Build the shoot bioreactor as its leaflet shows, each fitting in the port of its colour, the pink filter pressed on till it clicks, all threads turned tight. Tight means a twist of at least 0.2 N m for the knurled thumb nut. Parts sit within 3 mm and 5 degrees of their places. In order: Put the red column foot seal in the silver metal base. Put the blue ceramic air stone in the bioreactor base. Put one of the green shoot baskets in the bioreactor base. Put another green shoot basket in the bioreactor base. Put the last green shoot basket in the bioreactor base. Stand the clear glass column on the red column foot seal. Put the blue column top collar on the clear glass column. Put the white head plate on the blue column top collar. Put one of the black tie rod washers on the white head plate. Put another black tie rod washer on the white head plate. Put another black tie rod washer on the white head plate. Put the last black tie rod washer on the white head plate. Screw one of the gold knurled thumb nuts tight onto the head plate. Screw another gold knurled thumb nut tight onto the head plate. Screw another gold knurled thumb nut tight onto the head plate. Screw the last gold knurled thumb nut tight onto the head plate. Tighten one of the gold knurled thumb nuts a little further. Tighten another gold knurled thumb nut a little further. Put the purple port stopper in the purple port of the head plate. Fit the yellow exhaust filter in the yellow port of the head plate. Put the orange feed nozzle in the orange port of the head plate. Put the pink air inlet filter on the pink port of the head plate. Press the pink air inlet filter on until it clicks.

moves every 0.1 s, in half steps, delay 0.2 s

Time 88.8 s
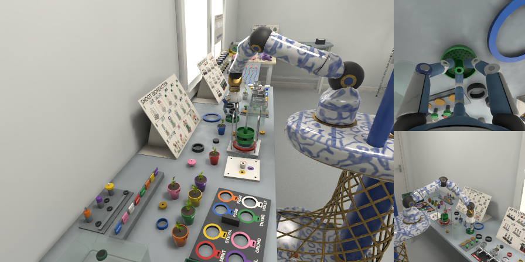C529 R550642556500600500468500595022t500481647i516509647m484509647e562532492

Rt500505500i495497500m505497500
Rt500502499i496498498m504498498
Rt500507496i490494494m510494494
Rt500512493i484491489m516491489
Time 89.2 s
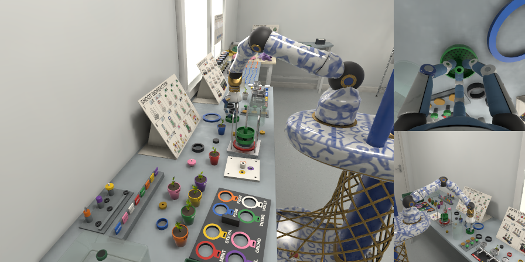C529 R550642556500600500468500595014t500485647i513507648m487507648e562532492

Rt500513493i483490489m517491489
hold
Rm516492491
hold
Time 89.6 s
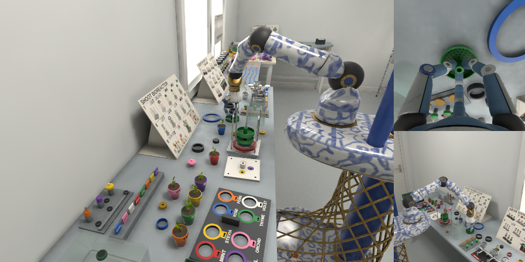C529 R550642556500600500468500595011t500486646i512507647m488506646e562532492

hold
R500472500e501488488
R500440500e505470479
R500410500
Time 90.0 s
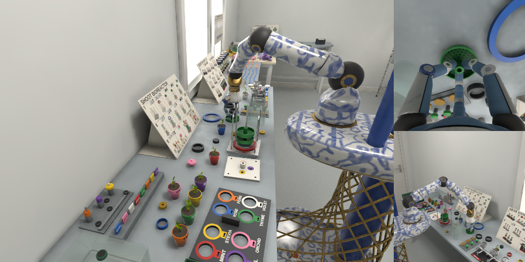C529 R550641557500600500468500595011t500486646i512507647m488506646e562531492

R501392497
R502384487499498498500
R502388470501496497500e523436451
R503404442501492497500e525436432
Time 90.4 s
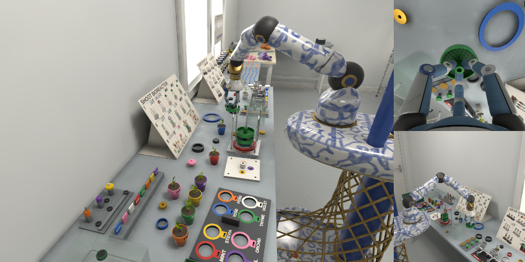C529 R550623556499600500468500595011t500486646i512507647m488506646e565522488

R503422414500488500500e529434418
R504434398500484500500
R505440392499484498500
R504442391498484496500m516493490
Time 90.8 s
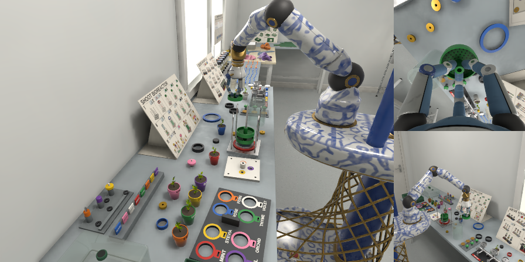C529 R550604543499600500462499592011t500486646i512507647m488506646e570508474

R504440391499484498500
R504440391499484498500
R506444390499484498500e579454432
R505454388499484498500e579462439
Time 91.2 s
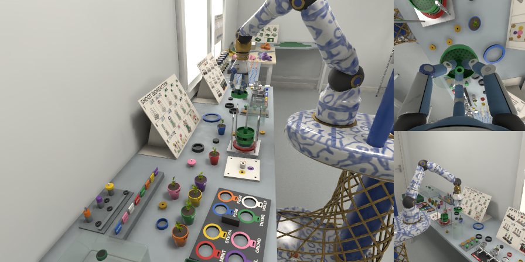C529 R551590517499600501450499587011t500486646i512507647m489506646e587492454

R505468383499484498500e582468449
R505482383499484498500e578474460
R505494388499484498500e567482468
R503498410499486498500m516494491e548488476
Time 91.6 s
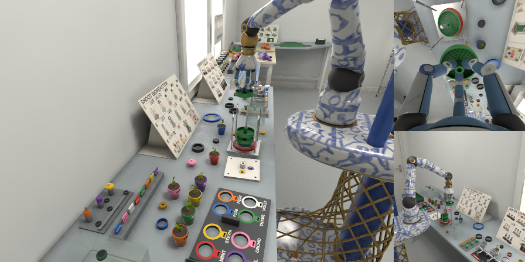C529 R553583494499600501441499580011t500486646i512507647m489506646e604484443

R503500435499490498500
R502500467
R501500488
hold
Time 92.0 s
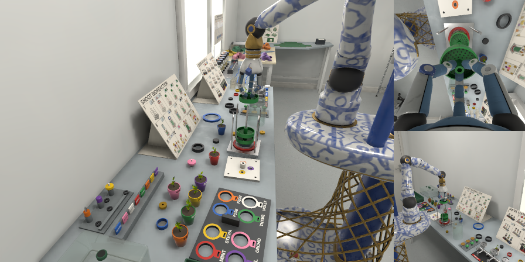C529 R553583480500600501435500576011t500486646i512507647m489506646e611483439

Rt500507497i487492492m510497495
hold
Ri486492492
R499500498
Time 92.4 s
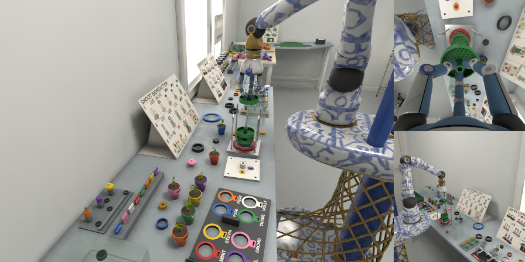C529 R553583480500600500435500576012t500486646i513507647m489506646e612483439

hold
hold
hold
R498506505499502503500
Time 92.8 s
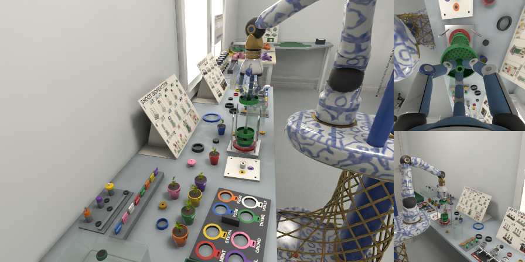C529 R553584480500600500435500576012t500486646i513507647m489506646e612483439

R498512513498506505500m510498496
R499520512498506505500
R501522506i485492491
R501516502
hold
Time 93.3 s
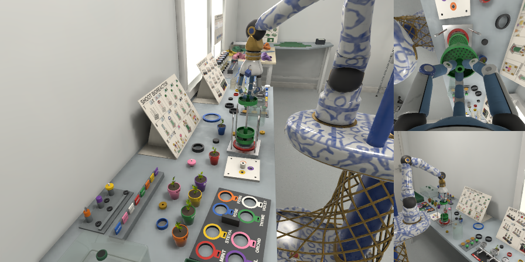C529 R553587481498600499437499578012t500486646i513507647m489506646e610483440

hold
hold
R500502500498500501500
R498504501
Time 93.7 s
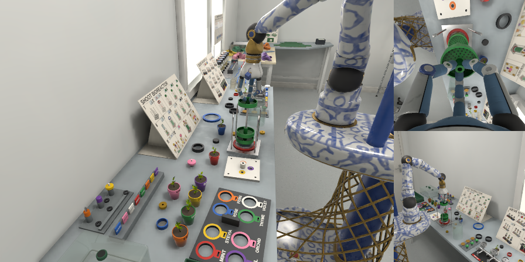C529 R553588481497600499437499578012t500486646i513507647m489506646e610483440

R500508500
R500508500
R500508500500502500500t501507497i484491491
R500510500
